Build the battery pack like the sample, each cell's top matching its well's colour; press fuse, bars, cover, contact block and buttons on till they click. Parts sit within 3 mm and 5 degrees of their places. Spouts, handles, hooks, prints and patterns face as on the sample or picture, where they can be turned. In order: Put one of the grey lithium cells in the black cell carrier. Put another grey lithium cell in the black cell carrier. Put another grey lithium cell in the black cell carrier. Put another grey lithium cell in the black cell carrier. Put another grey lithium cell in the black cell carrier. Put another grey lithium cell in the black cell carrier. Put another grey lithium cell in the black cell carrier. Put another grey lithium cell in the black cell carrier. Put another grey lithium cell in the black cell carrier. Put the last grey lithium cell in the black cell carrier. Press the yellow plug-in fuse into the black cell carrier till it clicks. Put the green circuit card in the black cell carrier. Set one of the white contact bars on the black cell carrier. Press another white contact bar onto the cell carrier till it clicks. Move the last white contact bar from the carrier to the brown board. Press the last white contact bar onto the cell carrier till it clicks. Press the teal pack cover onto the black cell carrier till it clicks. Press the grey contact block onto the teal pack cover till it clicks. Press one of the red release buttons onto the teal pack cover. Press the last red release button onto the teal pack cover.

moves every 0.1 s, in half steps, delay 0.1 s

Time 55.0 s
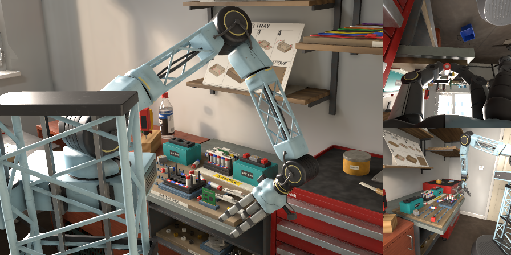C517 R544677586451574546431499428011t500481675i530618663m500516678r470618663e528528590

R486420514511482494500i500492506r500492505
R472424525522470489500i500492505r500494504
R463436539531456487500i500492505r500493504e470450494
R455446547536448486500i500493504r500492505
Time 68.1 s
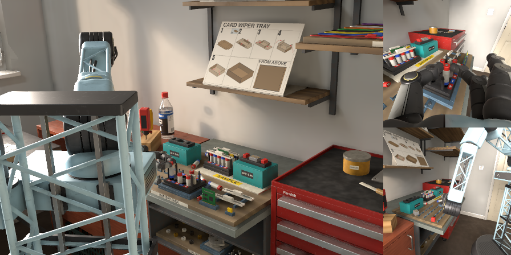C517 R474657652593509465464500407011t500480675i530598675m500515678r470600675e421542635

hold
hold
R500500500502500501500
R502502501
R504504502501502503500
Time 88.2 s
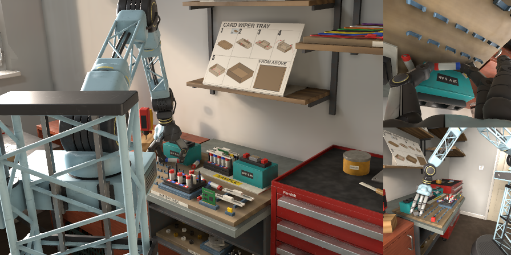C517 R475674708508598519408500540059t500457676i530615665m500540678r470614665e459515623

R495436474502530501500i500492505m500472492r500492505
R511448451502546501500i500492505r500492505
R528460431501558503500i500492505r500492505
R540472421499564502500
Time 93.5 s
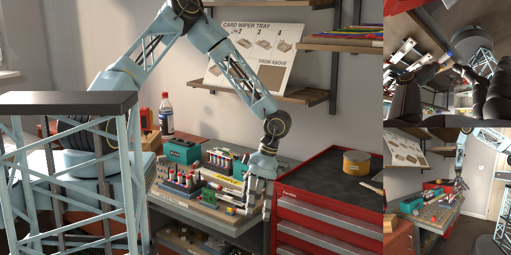C517 R543667589464593503503505400029t500471675i530621660m500523678r470624657e495515610

R507518494498560514500t500503499m500496499r500499500e545524484
R507516494499556513500t500500501m500504502r500502498e542518482
R507514494500544511500t500500501m500503501e535514484
R502510494499532508500e524510488
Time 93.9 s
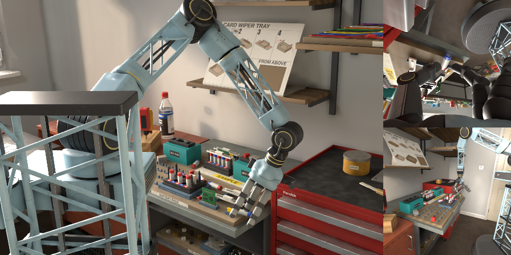C517 R545671588460590519459501409023t500474675i530624657m500521677r470623658e505520607

R501504498498518504500e511504494
R500500500
hold
hold
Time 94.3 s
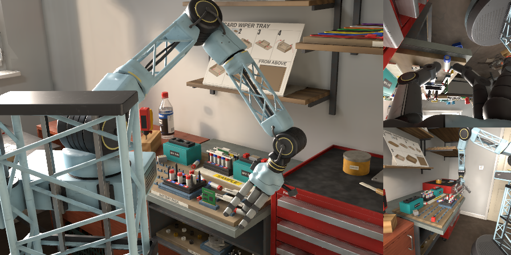C517 R545672588460588525445499417026t500474676i530624657m500524678r470625657e508521606

hold
hold
R502510501
R503522499503500499500
R501526498
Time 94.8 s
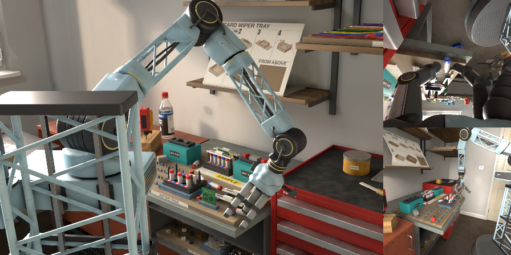C517 R545674588460588525445499416026t500474676i530624657m500524678r470625657e508522606

R501524498t500502500m500499500
R500516500t500505500m500495500
R500508500t500505500
Rt500505500m500495500
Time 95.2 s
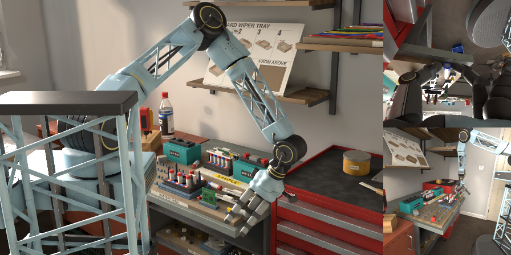C517 R545678588460588526445500416022t500476676i530624657m500522678r470625657e511525606

Rt500505500m500495500
Rt500505500m500495500
Rt500501500m500499500
Rt500506497i500497502m500490496r500497503
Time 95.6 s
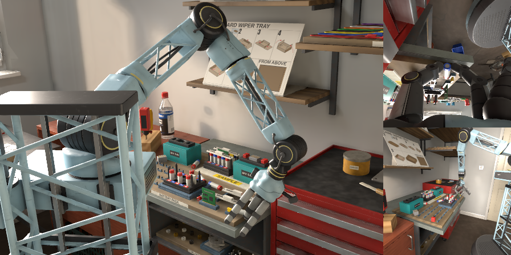C517 R545678588461588526445500416015t500480676i530624657m500518679r470625657e511526606

Rt500512495i500493506m500480491r500493506
R500494500t500517492i500492506m500474487r500493506
R500468500t500516493i500492506m500475488r500492506
R497438503501498498500t500516493i500492506r500492506e469454496
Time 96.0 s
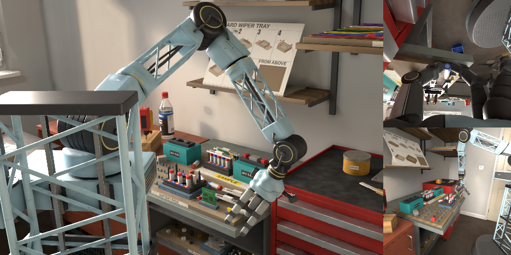C517 R545677588461588526445500416012t500482675i530617663m500517677r470619662e511525606

R490424515506488490500i500492505m500475489r500492506e450434497
R485426531512480481500i500492505r500492505
R479440546518470473500i500492505r500492505
R474454554521462463500i500492505r500492505
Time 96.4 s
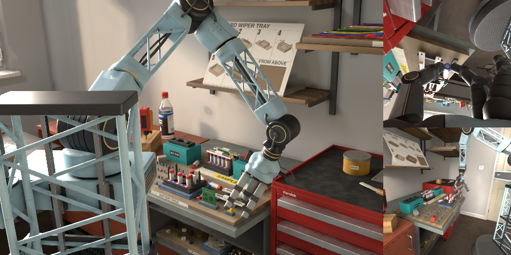C517 R543662592467590528455511412012t500482675i530608669m500517677r470609669e502512604

R469466561523458460500i500492504r500492505
R468472563525456460500i500491504r500492505e442442483
R471478560525458460500i500492504r500494503e452454485
R472482558525458460500e460464488
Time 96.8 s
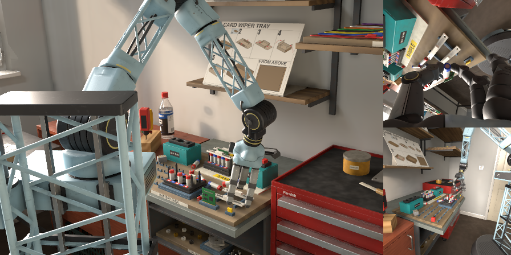C517 R538655604482592535486533407012t500482675i530599673m500517677r470601674e488497600

R471482555524460462500e455480503
R471484555524460462500r500498501e456490512
R472486558524460462500e464496515
R473488556524460462500e471504518
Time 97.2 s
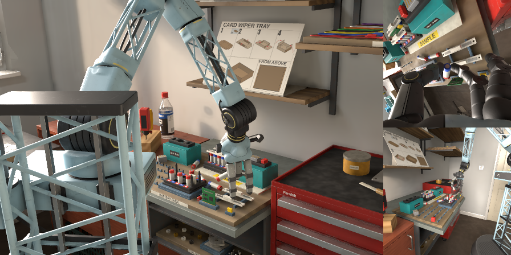C517 R531651618496587549530548418011t500482675i530594676m500517677r470597676e479492600

R473490556525460460500e472514525
R469494561527458459500e476526533
R468496563529456460500e480538539
R467498560529456460500e485548543
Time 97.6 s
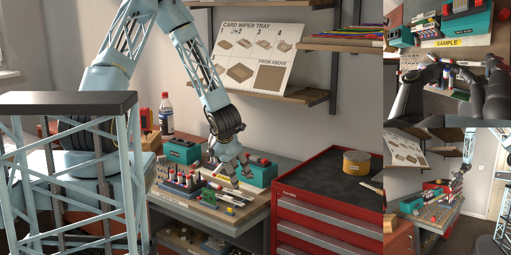C517 R525649631502576565567547442011t500482675i530594676m500517677r470596676e472494605

R466500557529456460500
R464504557529454460500
R461508549528452462500
R458512539526452463500
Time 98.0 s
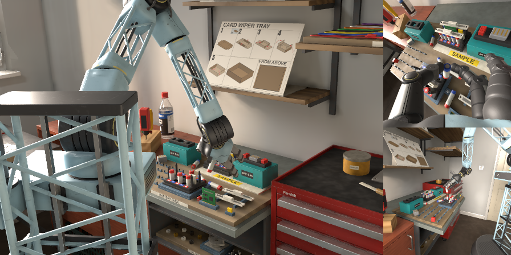C517 R518649643498561579593531478011t500482675i530594676m500517677r470596676e469504614

R454516522525454465500e503572545
R450522501523454470500e509576542
R452528485515458478500
R462528476510466485500
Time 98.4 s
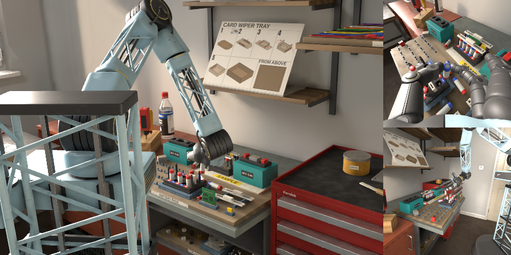C517 R507653647483550585599508515011t500482675i530594676m500517677r470596676e468518623

R472520478508478490500
R487510488504490495500
R497502497
R501500498499498502500
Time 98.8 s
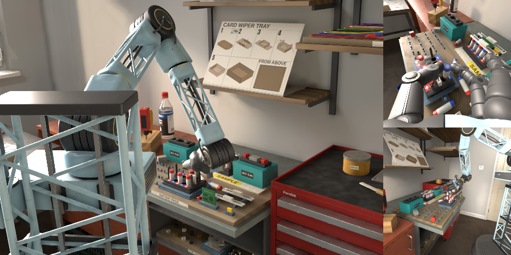C517 R502656643476547585596500528011t500482675i530594676m500517677r470596676e470527627

hold
hold
hold
hold
R498502499501500498500
